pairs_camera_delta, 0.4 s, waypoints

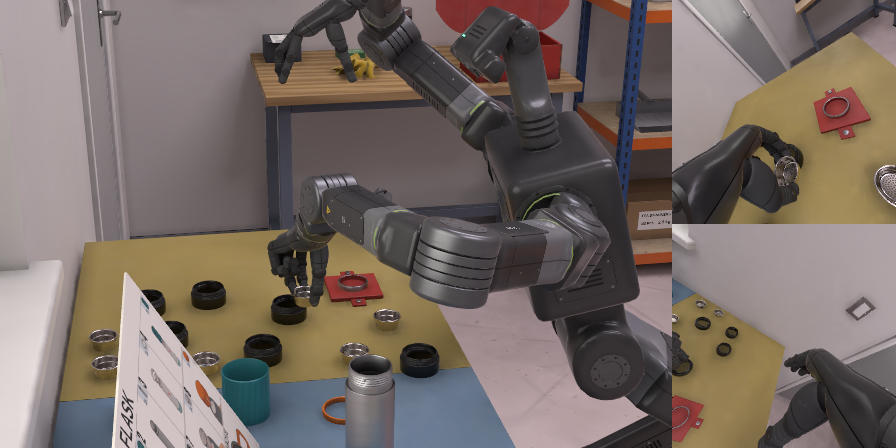R -32 -253 1795, 0 92 38, -100 1 0, 96, tips 15 -12 123, 21 106 124, 4 106 125, -13 107 122, -28 104 102. L -47 107 1669, 0 93 38, 50 32 -80, 35, tips 15 -21 124, 24 -70 125, 6 -72 125, -10 -40 59, -21 -40 53. Base. Camera 794, 0 -93 -38

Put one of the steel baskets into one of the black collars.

R: position x=+0 y=+0 z=+1 rotation rx=+0.0 ry=+0.0 rz=-0.1 | L: position x=-30 y=-5 z=+30 rotation rx=+0.4 ry=+6.1 rz=+2.7 grip=-15 thumb thumb_x=+1 thumb_y=-16 thumb_z=-3 index index_x=-1 index_y=+9 index_z=-2 middle middle_x=+0 middle_y=+8 middle_z=-2 ring ring_x=-1 ring_y=-2 ring_z=-2 little little_x=+0 little_y=-1 little_z=-1 | base forward=+0 left=+0 turn_left=+0.0
